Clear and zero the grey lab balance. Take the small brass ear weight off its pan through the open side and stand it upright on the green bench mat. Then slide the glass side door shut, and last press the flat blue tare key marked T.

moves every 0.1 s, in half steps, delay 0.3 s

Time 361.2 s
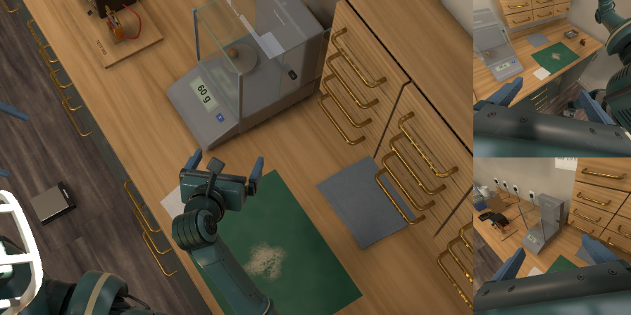C565 R498828400527549583596483479110e518854314 L393842413580559487475513404110e305870422

hold
R500504500 L500504500
R500514500e500514500 L500514500e500514500
R500526500e500526500 L500526500e500528500
R500538500e500538500 L500538500e500538500
R500548500e498552504 L500548500e497546497
R500550500e500554506 L500552500e496548496
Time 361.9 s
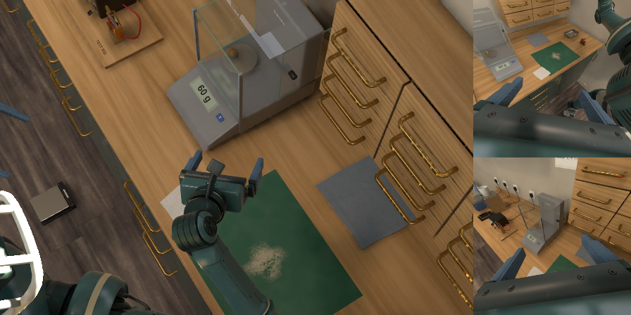C565 R498830400527549583596483479110e518856314 L393844413580559487475513404110e304871422

R500546500e500546503 L500544500e499544499
R500542500e500540500 L500540500e500540500
R500538500e501536499 L500538500e501538501
R500542500e500542500 L500542500e500542500
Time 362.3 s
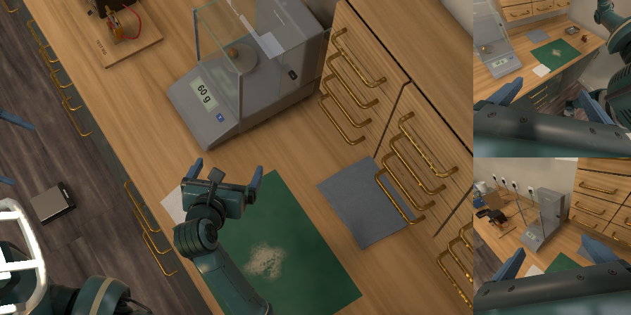C565 R498839400527549583596483479110e518866315 L393854413580559487475513404110e304880421

R500542500e500540500 L500542500e500542500
R500540500e500540500 L500540500e500540500
R500538500e500538500 L500540500e500538500
R500540500e500540500 L500540500e500540500
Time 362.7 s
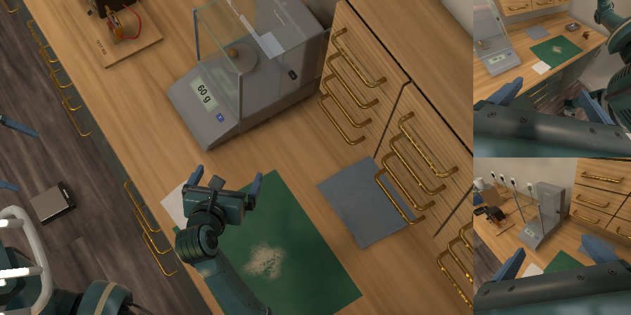C565 R498848400527549583596483479110e518875315 L393862413580559487475513404110e304889421

R500540500e500540500 L500540500e500540500
R500538500e500538500 L500538500e501538501
R500540500e501540499 L500540500e501540501
R500536500e500532494 L500536500e503538503
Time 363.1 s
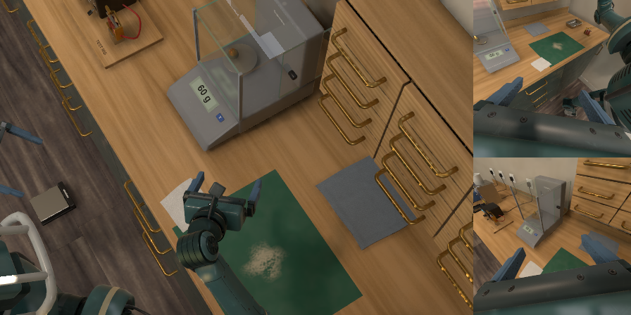C565 R498857400527549583596483479110e518883315 L393871413580559487475513404110e304897421

R500526500e500520492 L500526500e504530504
R500514500e500508494 L500512500
R500504500
hold
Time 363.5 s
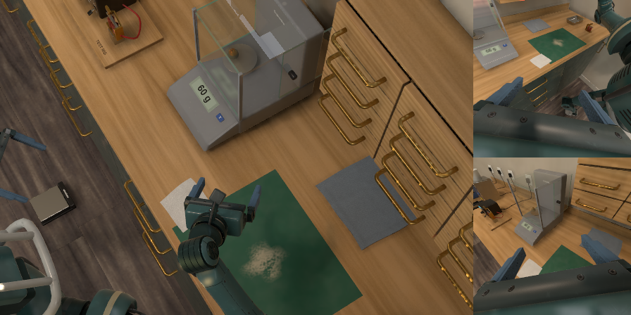C565 R498864400527549583596483479110e518891315 L393878413580559487475513404110e304905422

hold
hold
R507500507503500509500
R514500517505502520500
R521500527506502530500
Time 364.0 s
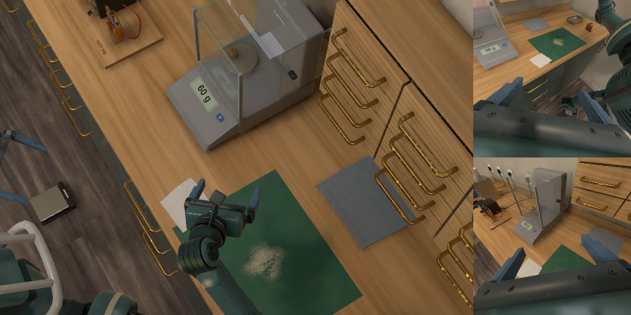C565 R498865400527549583596483479110e518892314 L393879413580559487475513404110e305907422

R523498533509504536500
R525498534511504537500
R526498533511504537500
R526498533511502537500
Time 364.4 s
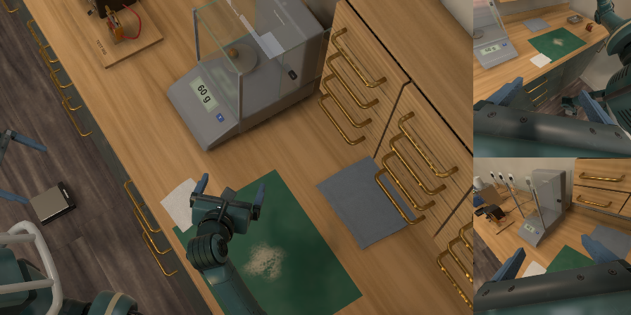C565 R500865403521550584597495478110e518893315 L394879413580559487475513404110e305907422

R526496533511502537500
R525496534511504537500
R526496536511504537500
R528496535511504537500
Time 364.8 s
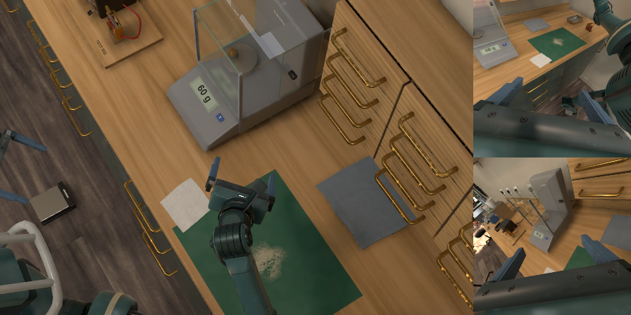C565 R506865410510548587594524477110e518895316 L393879413580559487475513404110e305907422

R526494533511504537500
R526496533511504537500
R526498536511504537500
R525504540512502538500
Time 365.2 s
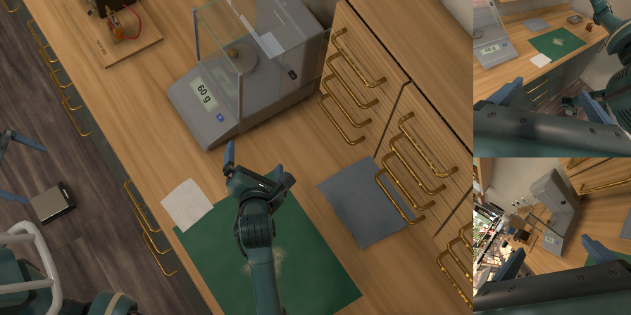C565 R511864418499543590584550477110e518895316 L393879413580559487475513404110e305907422

R522510546511502537500e501496507
R517522553511504537500
R516530557511504537500
R510544565509502538500
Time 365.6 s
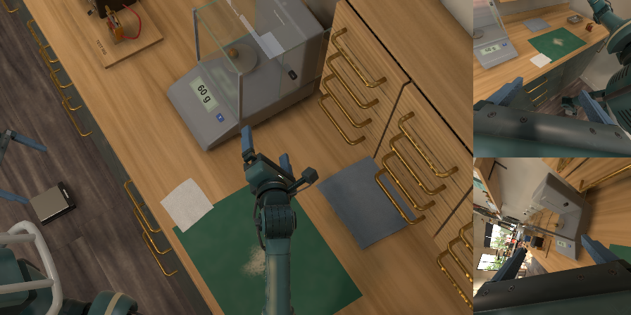C565 R517863425491534593566572480110e518893317 L393879413580559488475513404110e305907422

R508554572509504538500
R504564576511504537500
R501570579511504537500
R503574581509504536500
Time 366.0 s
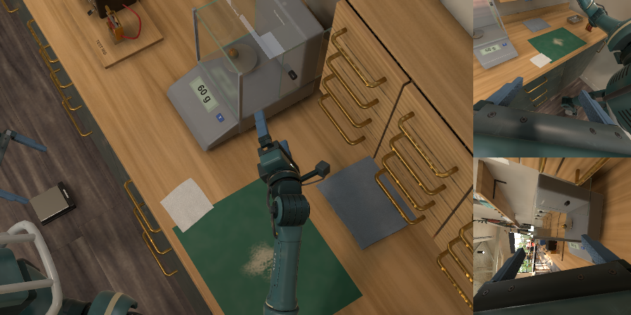C565 R520869437484524596543589485110e518899324 L394879413580559487475513404110e305907422

R501570576509504533500
R500558564508504528500
R500544547505502520500
R501524524503502511500
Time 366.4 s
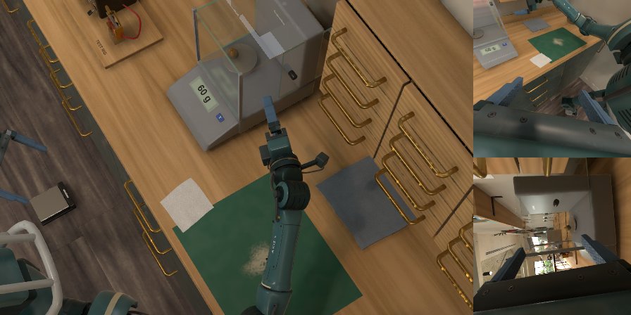C565 R521883454481513597517598490110e514912336 L394879413580559488475513404110e305907422

hold
R500500500
hold
R500500506
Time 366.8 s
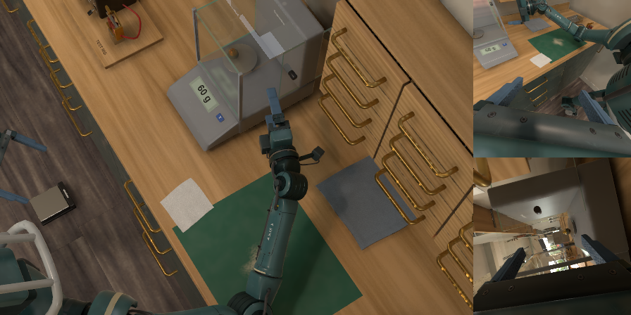C565 R521893464481506598501600495110e509919345 L394879413580559487475513404110e305907422

R495498527
R489496552
R483496577500502500500
R481498587
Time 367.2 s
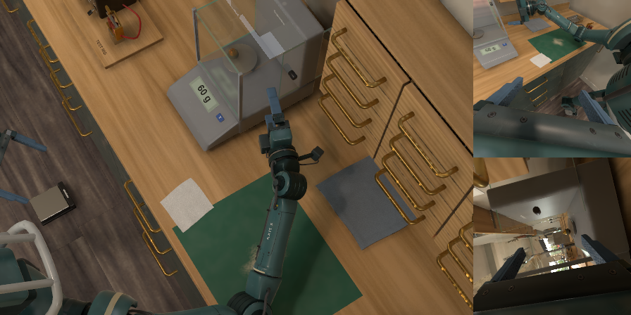C565 R521893464482506598501600494110e508919345 L393879413580559487475513404110e305907422

R481502587
R484504582
R486506577
R486506572
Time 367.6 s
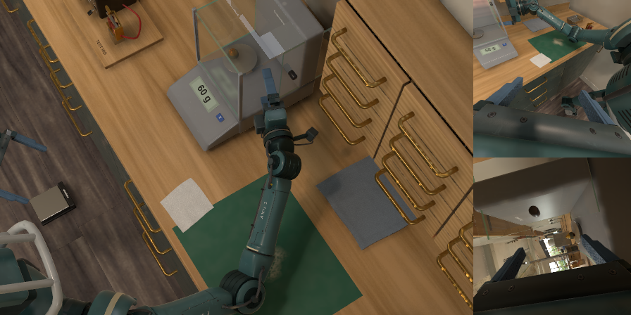C565 R518892479482505598501600495110e504917359 L394879413580559487475513404110e305907422

R479506559
R472506546
R472506535
R474504525
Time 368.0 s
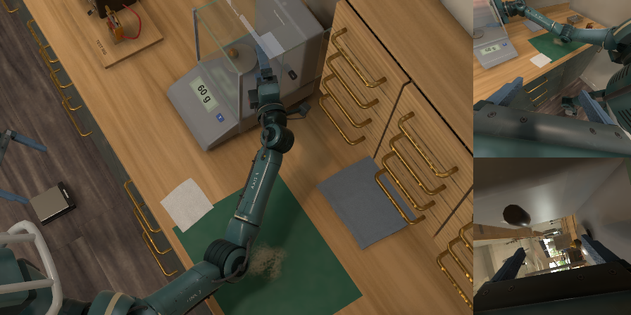C565 R515893495482505598501600495110e495911375 L393879413580559488475513404110e305907422

R484502515
hold
hold
hold
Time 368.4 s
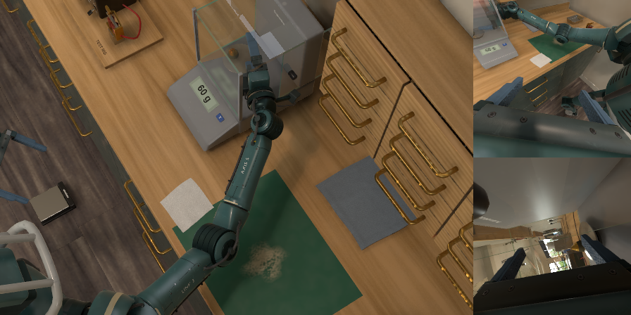C565 R509894503483505598500600495110e490908382 L393879413580559488475513404110e305907422

R500508503
R500514506
R498514504
R501508501
R501504499
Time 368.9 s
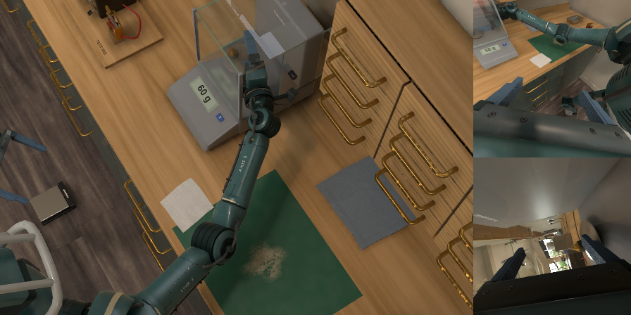C565 R509894504483505598500600495110e489908382 L393879413580559487475513404110e305907422

hold
hold
hold
R500502500
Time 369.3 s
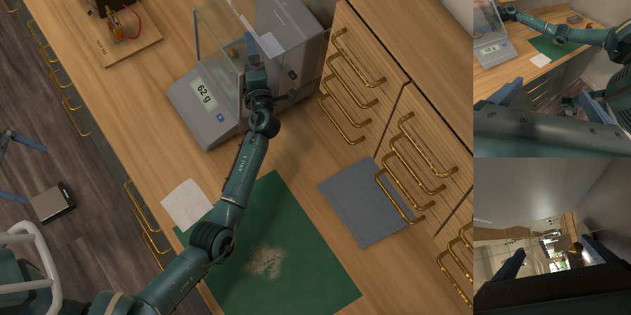C565 R509896504483505598500600495110e488908383 L394879413580559487475513404110e305907422

R500504500
hold
hold
R503504497
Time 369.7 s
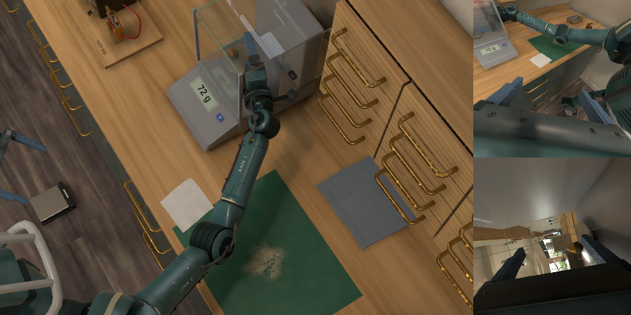C565 R509896504483505598500600495110e488908383 L393879413580559487475513404110e305907422

R507506493
R513506488499500499500
R517506483
R516506482
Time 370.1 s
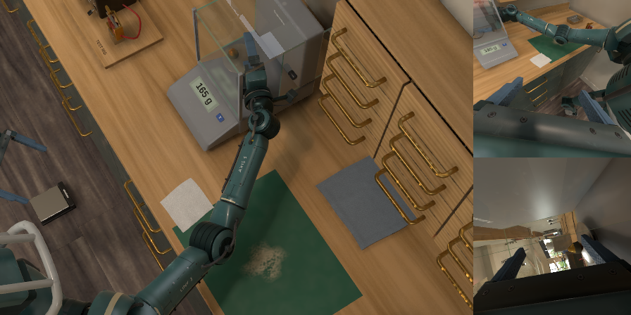C565 R509897504483505598500600495109e488908383 L393879413580559487475513404110e305907422

R517506481497500500500
R519506479
R517506481
R519506482
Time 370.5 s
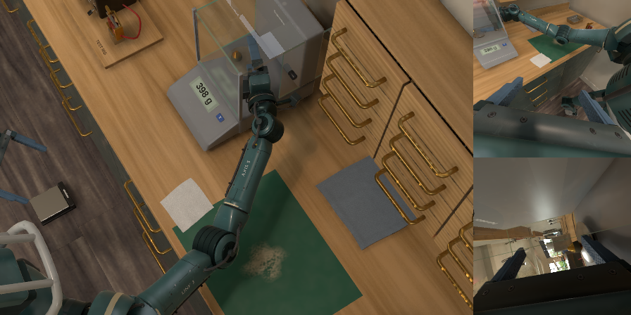C565 R511897502483505598501600495109e490910380 L393879413580559487475513404110e305907422

R520506481
R517506481497500500500
R517506481
R516506482
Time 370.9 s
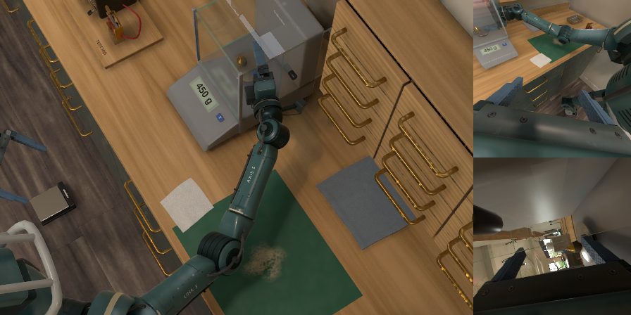C565 R514897497483505598501600495109e493911377 L393879413580559487475513404110e305907422

R516506482
R519506482
R519506482
R516506482497500500500
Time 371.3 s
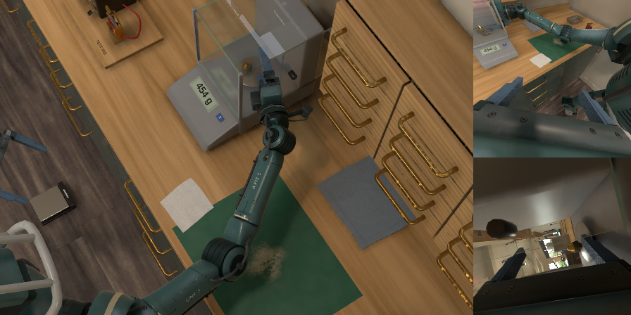C565 R518897494483505598501600495109e496912374 L393879413580559487475513404110e305907422

R515506483
R510506487
hold
hold
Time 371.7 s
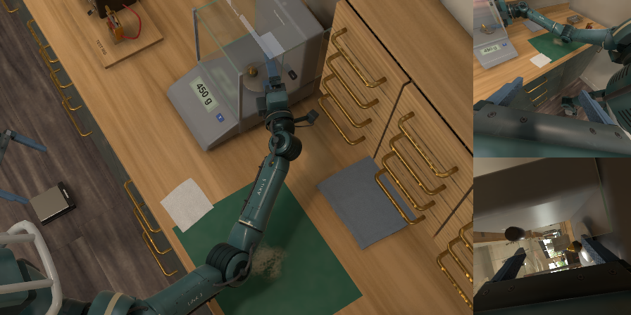C565 R521897490483506598501600494109e498913371 L393879413580559487475513404110e305907422

hold
R504506496
R506506492
R506506492
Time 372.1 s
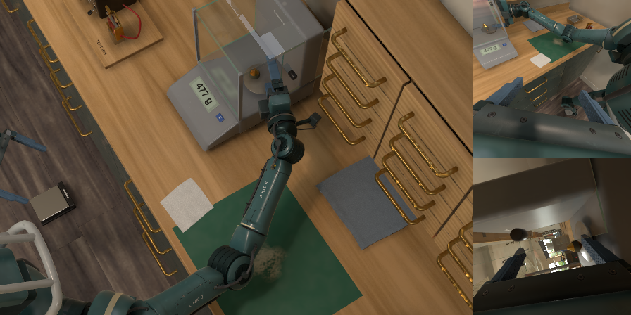C565 R522897488483506598501600494109e499914370 L393879413580559487475513404110e305907422

hold
hold
hold
R499494493497500497489e502502496
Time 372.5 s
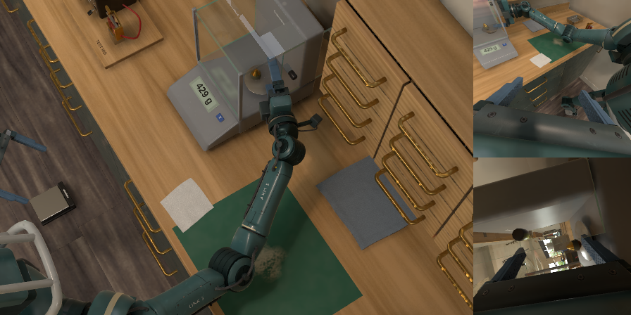C565 R522897487483506598501600494109e499914369 L393879413580559487475513404110e305907422

R493486487496500493460
R484488474496498484460
R475502466498496474460
R481512474502494468464
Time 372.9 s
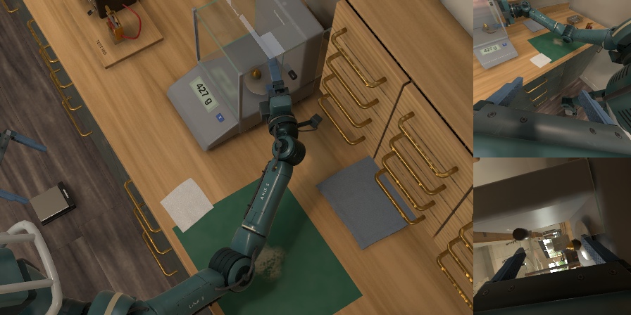C565 R522896487483506598501600494109e499914369 L393879413580559487475513404110e305907422

R492510489506490466469
R497508497508490465500
R499510499506490463484
R499510499506490463500
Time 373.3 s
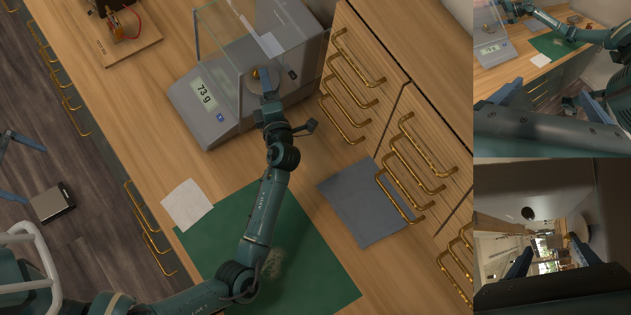C565 R518896481482510598518598493072e502916362 L393879413580559487475513404110e305907422

R500508497508490465496
R499510499508490465500
R499512499509490463496
R499512499508490462500
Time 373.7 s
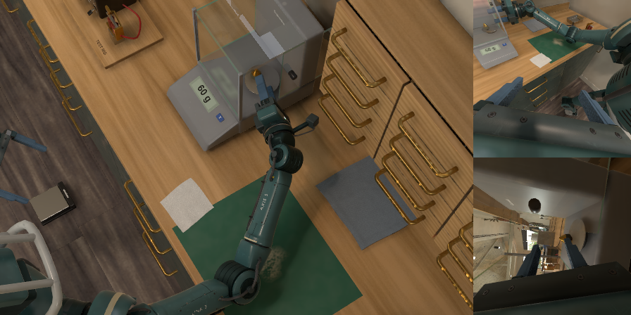C565 R518898481478511597543590500047e502917362 L393879413580559487475513404110e305907422

R499512499506490463500
R499510501508490465500
R497512506508492465500
R497512508508494462500
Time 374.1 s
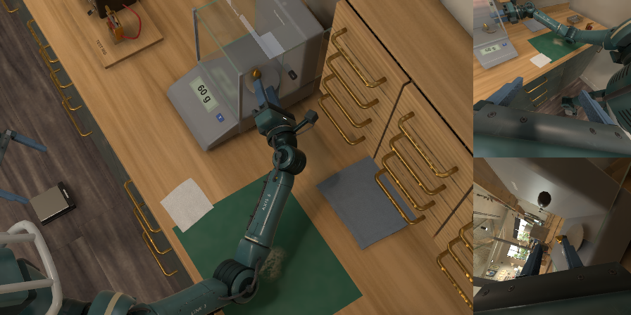C565 R518901480474511596565575509039e501917363 L393879413580559487475513404110e305907422

R497512508507494461500
R496512510506494463500
R497512511506494463500
R497512511506494463500
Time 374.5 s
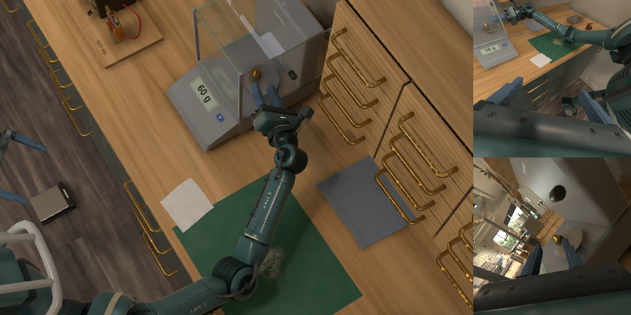C565 R517903481472513595582555517039e501917365 L393879413580559487475513404110e305907422

R497512511506494463500
R496512510506494463500
R497510508508494465500
R498508507506494472500
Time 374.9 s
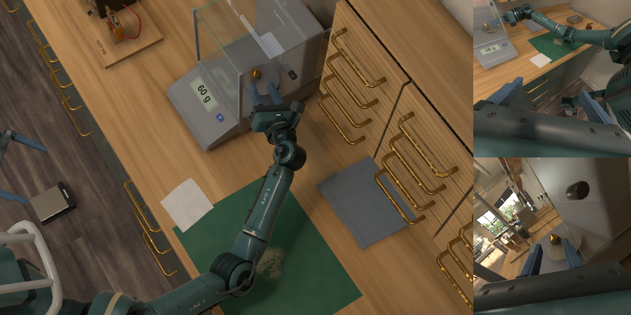C565 R517905483472516594593529523039e500916367 L393879413580559487475513404110e305907422

R498508507503496480500
R498504504502498490500
hold
hold
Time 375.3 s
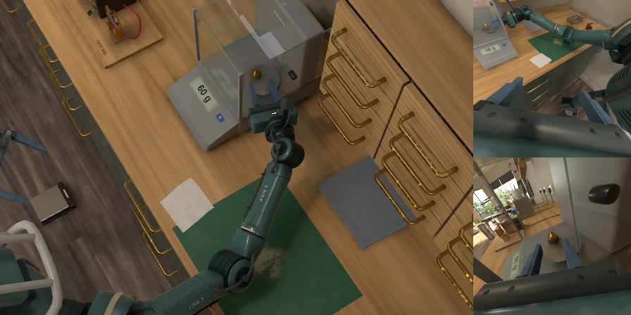C565 R516907485472519594596505528039e499915369 L393879413580559487475513404110e305907422

hold
R497504514500502500497
R492506530499504499500
R489506535
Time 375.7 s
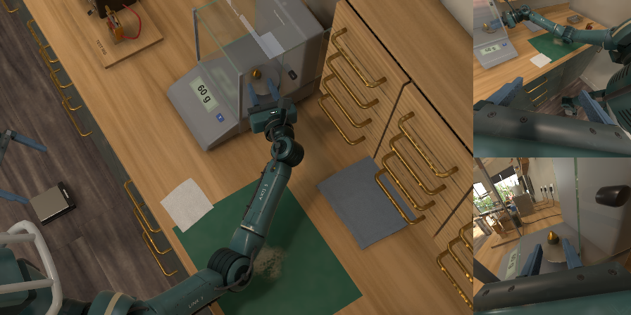C565 R516908486472519594596500529039e498915369 L393879413580559487475513404110e305907422

R491502531
R494502523
R494500517
R496500510
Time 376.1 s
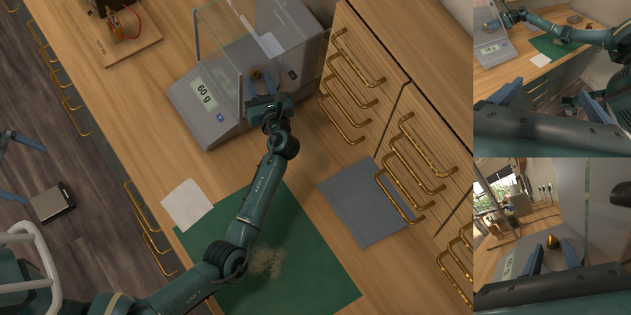C565 R515909491474520594596500527036e496913373 L393879413580559487475513404110e305907422

R498500504
hold
R501500499500502500493
hold
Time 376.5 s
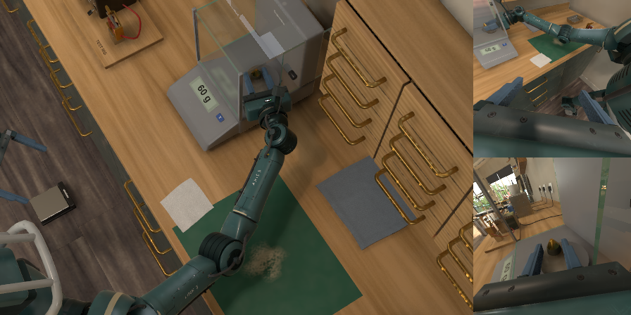C565 R513909495474520594596500527036e494911377 L393879413580559487475513404110e305907422

hold
R500500500500500500493
hold
hold
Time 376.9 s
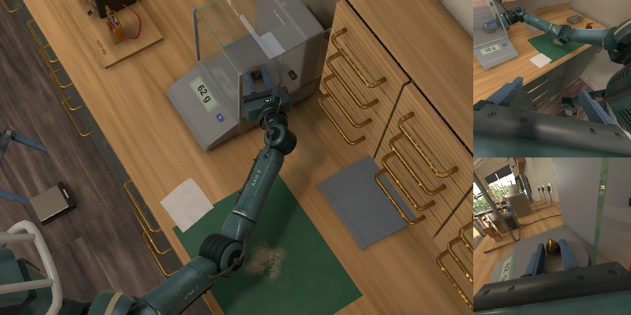C565 R514909494475520595597500526029e494911377 L393879413580559487475513404110e305907422

hold
R500500500500500500493
hold
hold
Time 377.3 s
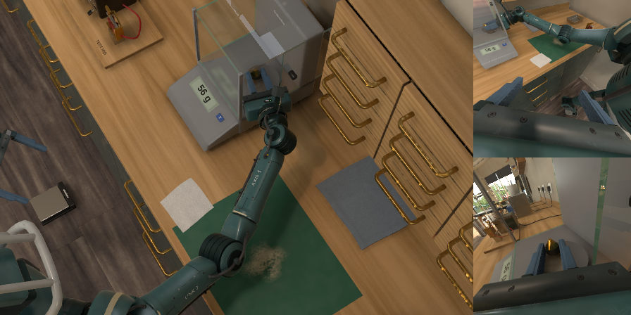C565 R514909494475520595597500526027e494911377 L393879413580559487475513404110e305907422

R504490490
R509482475
R515482452
R518490432e535532441
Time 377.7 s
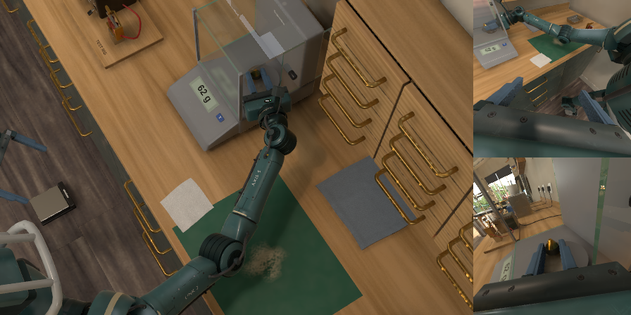C565 R514909494475520595597500526027e494911377 L393879413580559487475513404110e305907422

R523492420
R525494413
R526496406
R526502400499500501500
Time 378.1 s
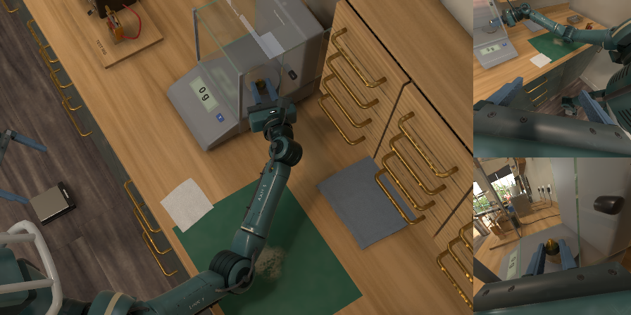C565 R517906483475520595597500526027e499915368 L393879413580559487475513404110e305907422

R519514399496502501500
R512526400493502498500
R509534400490504498500e517502390
R506538400490504498500
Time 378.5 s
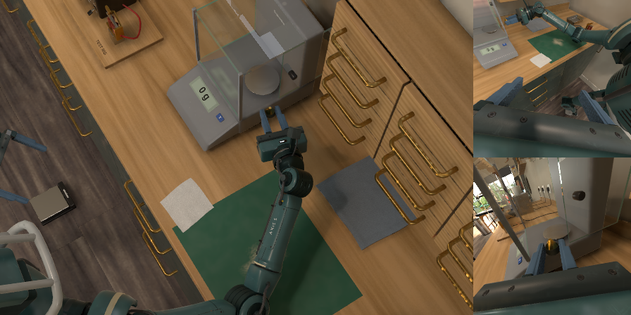C565 R522906463475521595597500525027e507920349 L394879413580559487475513404110e305907422

R504542400490504498500
R502542401489504497500
R503542405489506497500e482508409
R505546412490504498500
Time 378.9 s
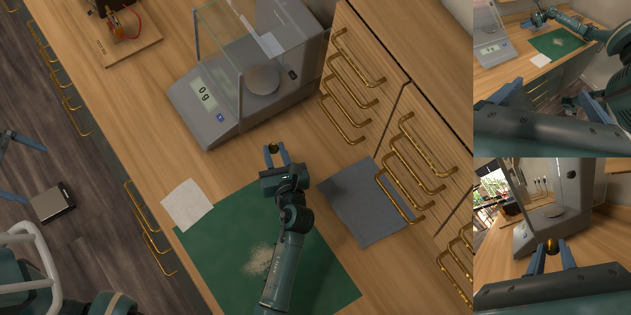C565 R523913442479527594597500522027e511920326 L394879413580559487475513404110e305907422

R504554438492504500500
R504556466
R502552487
R502544496
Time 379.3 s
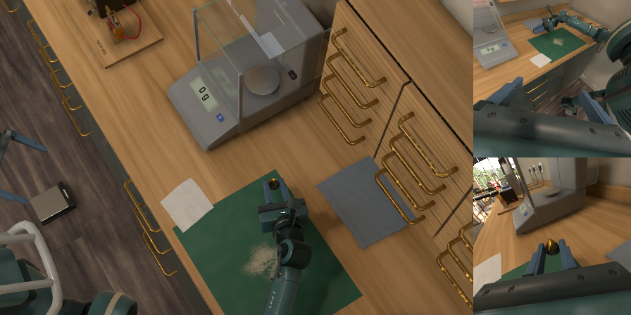C565 R523922424482535592598500519027e508921306 L393879413580559487475513404110e305907422

R501526499
hold
R500500500
hold
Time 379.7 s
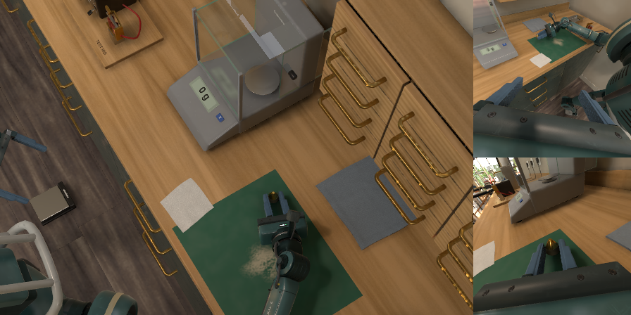C565 R523932421483536592598500519027e504927303 L394879413580559487475513404110e305907422

R500502500
R500506500
R500512500
R500510500
hold
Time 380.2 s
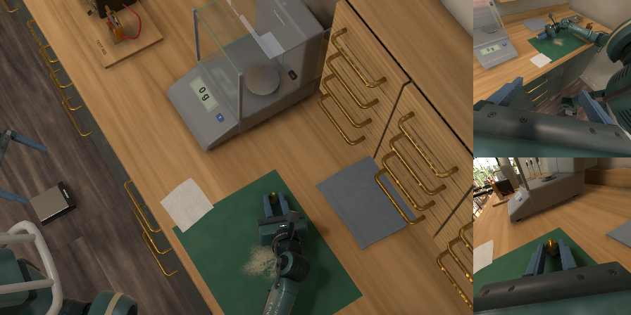C565 R523933421483536592598500518027e503927303 L393879413580559487475513404110e305907422

hold
R500504500
R500506500
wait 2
R500504500
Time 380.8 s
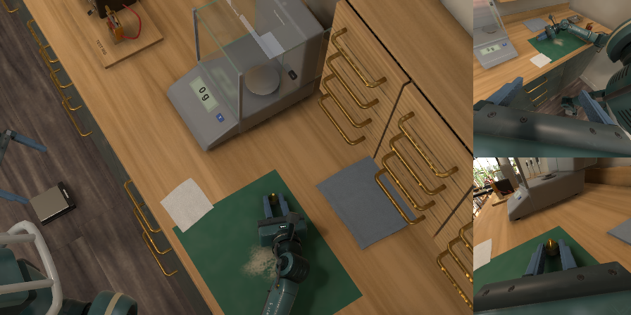C565 R523934421483535592598500518027e503928303 L393879413580559487475513404110e305907422

R500502500499500499519
hold
hold
hold
hold
